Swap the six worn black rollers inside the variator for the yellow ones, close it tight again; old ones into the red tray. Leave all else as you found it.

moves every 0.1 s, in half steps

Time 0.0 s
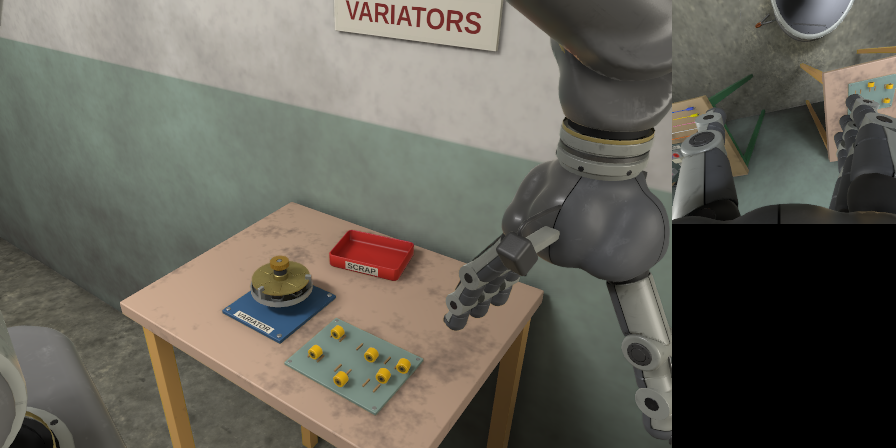C530 R545587345500600500440500580152t500408676i530590678m500590678r470590678e459471330

hold
Ri500503499r500503499
Ri500513494r500513494
Ri500520490r500520490
Ri500528482r500528482
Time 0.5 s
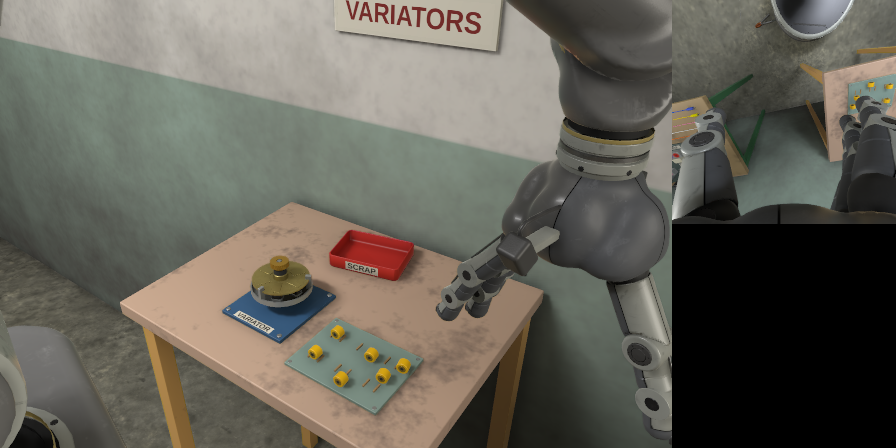C530 R545587345500600500440500580152t500408676i530605672m500590678r470605672e459471330

Ri500522485r500522485
Ri500515489r500515489
Ri500508494r500508494
hold
Rt500501500m500499500
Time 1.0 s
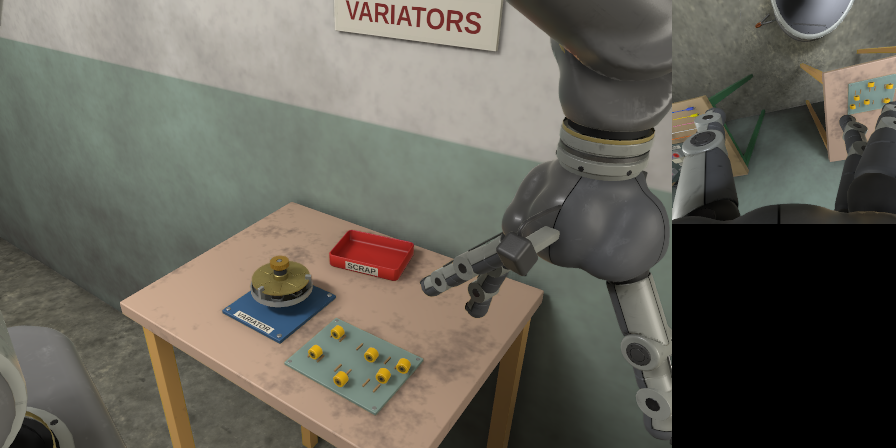C530 R545587345500600500440500580152t500407676i530624657m500590678r470624657e459471330

R492504514500508500500t500509500m500491500
R478508537500520500500t500512500m500488500
R461514563500532500500t500511500m500489500
R448518583500544500500t500509499m500490499
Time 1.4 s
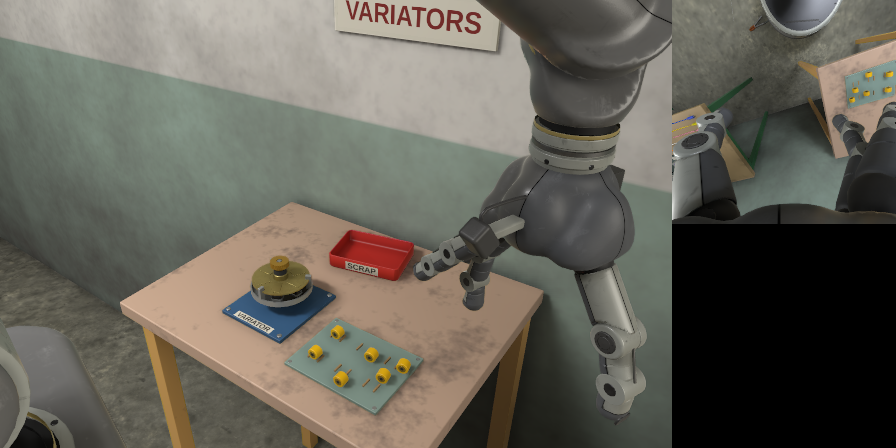C530 R540589352500600500453500588137t500418676i530625657m500578679r470625657e457470331

R442520594500550500500t500508499m500489499
R441522599500552500500t500507500m500489500
R441522599500552500500t500507500m500488500
R442522597501552501500t500507500m500489500
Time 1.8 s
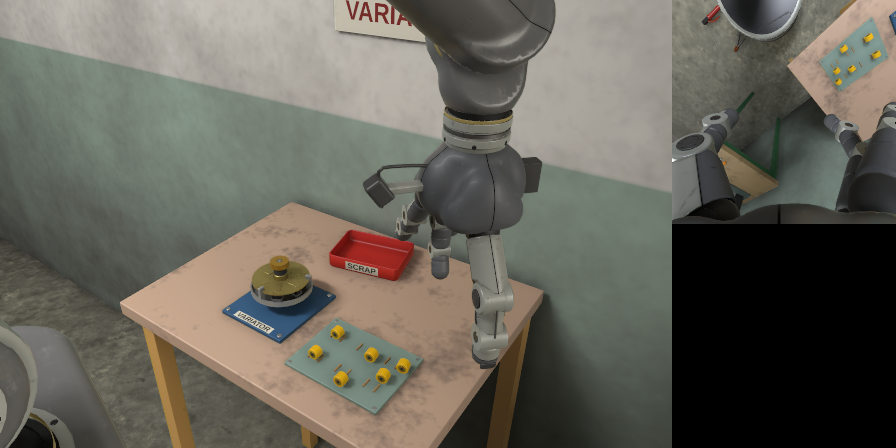C530 R527593374500600499490501600116t500426676i530625657m500566678r470625657e454470336

R442522597503552500500t500508500m500495500
R442520597501552499500t500508500m500496500
R439520597500554500500t500508500
R439522597501554501500t500498500e482514553
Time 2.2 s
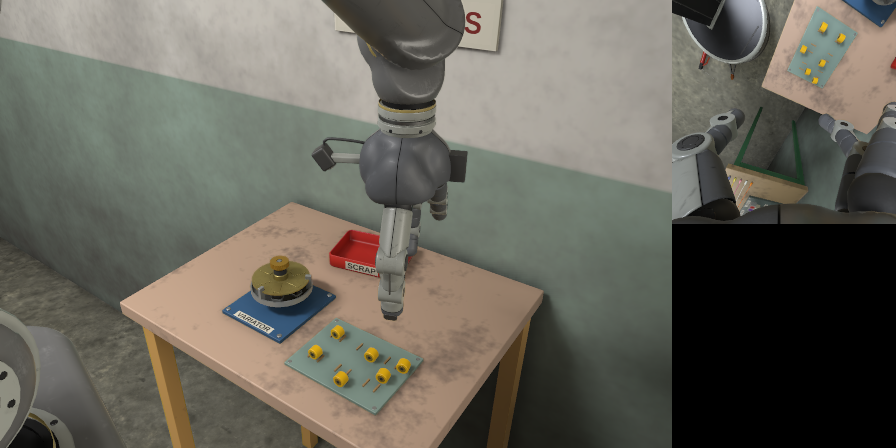C530 R514598396500600499531501595101t500435676i530625657m500559678r470625657e451473345

R442522597503552500500t500506500i500498502m500484499r500498502
R442522597503552500500t500502500i500500499m500499500r500500499
R441522596501552501500t500505499
R441522596500552500500t500504499i500501499r500501499
